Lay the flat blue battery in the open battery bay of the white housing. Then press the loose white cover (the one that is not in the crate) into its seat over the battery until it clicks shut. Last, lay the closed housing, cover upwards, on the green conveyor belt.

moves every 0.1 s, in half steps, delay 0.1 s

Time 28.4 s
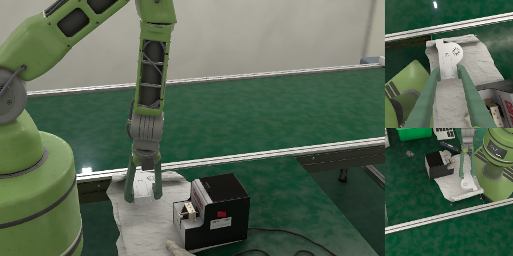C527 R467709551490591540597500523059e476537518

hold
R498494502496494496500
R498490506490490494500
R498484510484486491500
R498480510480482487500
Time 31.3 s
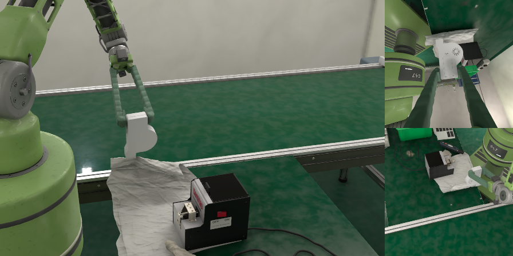C527 R461658576526557422595499531059e421541576

R498436504494508500500
R498438502
R500448500498502500500
R500462500
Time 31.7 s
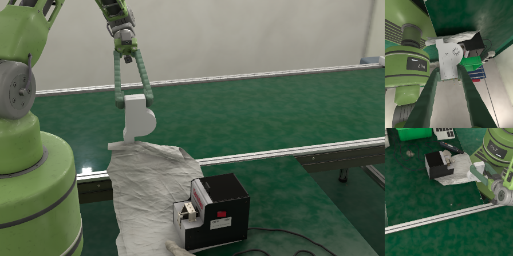C527 R461644577520554418597500524059e422538574

R500480500500500500500
R500494500
hold
hold
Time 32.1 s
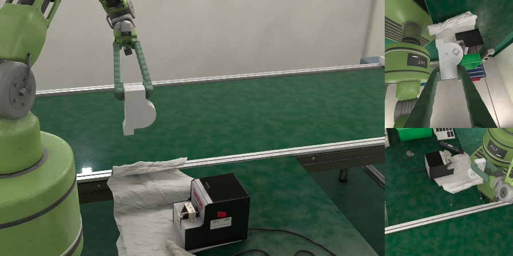C527 R461639577520553418597500523059e421536572

hold
hold
hold
hold
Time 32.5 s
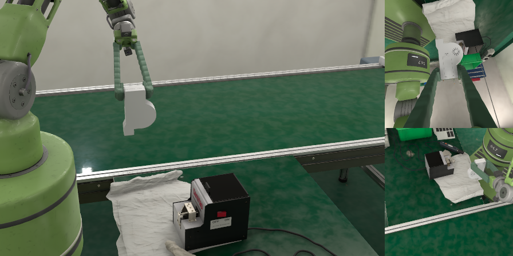C527 R461639577520553418597500523059e421536572

hold
hold
hold
hold
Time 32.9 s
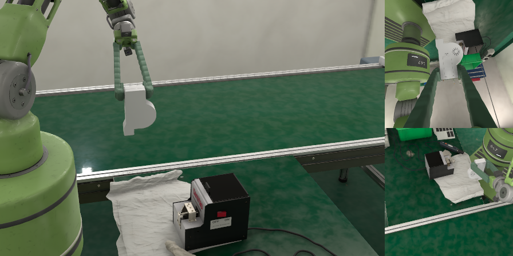C527 R461639577520553418597500523059e421536572

R498506506504498498500
R496514512508494496500
R495526520516486493500
R493538528524482491500
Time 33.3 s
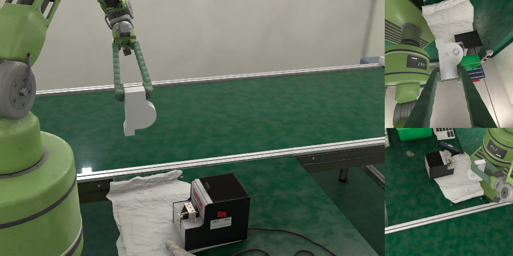C527 R460641578522555420597498525059e420535572

R489544534530482491500
R489546538532482493500
R489548538532484497500
R489550538534486499500
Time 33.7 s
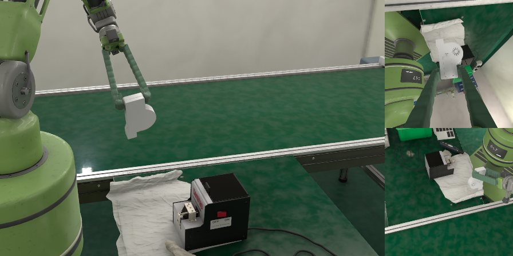C527 R459650585537567436592485537059e413529568

R487552540534486501500
R487552542534488501500
R486554545536492505500
R488556544536492507500
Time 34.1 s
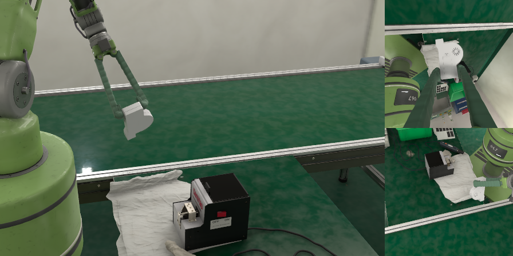C527 R456662594543580459587474541059e409524564

R487556542534494509500
R486556545534498513500
R486556547535500515500
R486554545535502515500
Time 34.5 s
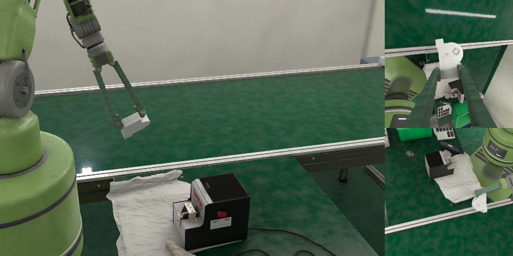C527 R453674604539590483588469537059e410522562

R483554543533502517500
R483554543531504519500
R487554542531506521500
R487552542529508523500
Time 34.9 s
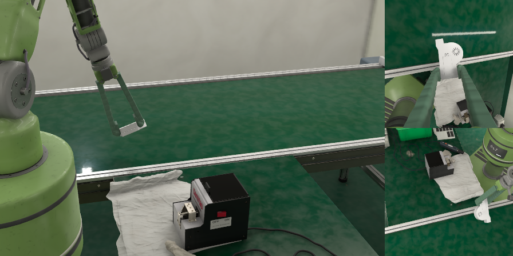C527 R450687614528596505592472528059e414524563

R485552541527510523500
R487550540527510523500
R487550540527510523500
R487550538525510525500
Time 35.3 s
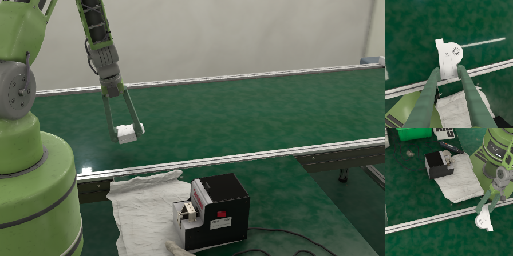C527 R446698623513596524597483516059e423530567

R489552532521510523500
R491554524515508520500
R497554518510506512500
R498552510506504506500
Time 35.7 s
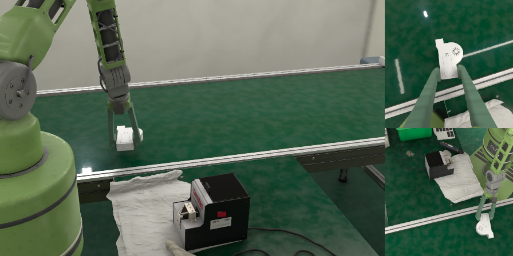C527 R444710630499593538600498508059e433542572

R500542504504502502500
R502532502
R502522500
R500514500
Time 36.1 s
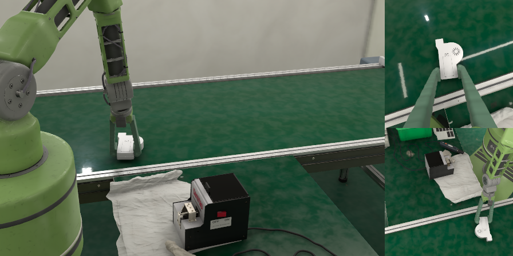C527 R444720632497591541600501506059e436551577

hold
R500502498
R500502500
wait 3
R500502500500500500517
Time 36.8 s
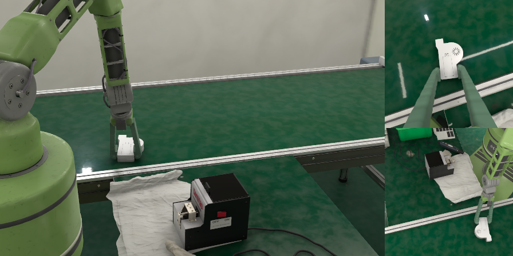C527 R444721632497591541600501506059e436552577

hold
hold
hold
hold
hold
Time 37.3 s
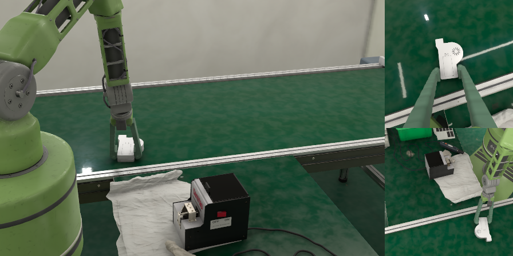C527 R444722631497591541600501506065e436552577

hold
hold
R500494500
R500482498
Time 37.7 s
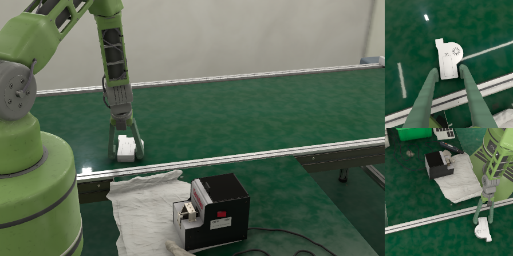C527 R444722632497591541600500506076e436552577

R500462494
R500438490
R502422486
R501422478
